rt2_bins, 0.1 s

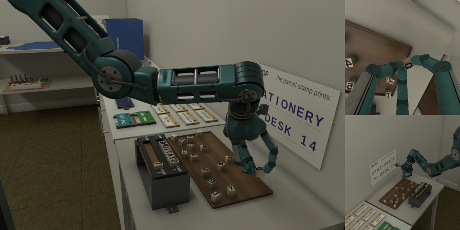R 588 -196 797, 25 -19 -95, -12 -98 16, 14, tips 0 -9 152, 25 14 154, -8 5 152. Base. Camera 236 -663 1173, 27 88 -39, 96 -29 0

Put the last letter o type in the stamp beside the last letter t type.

0 125 128 129 112 126 164 255 128 128 128 128 128 128 128 128 128 128 128 128
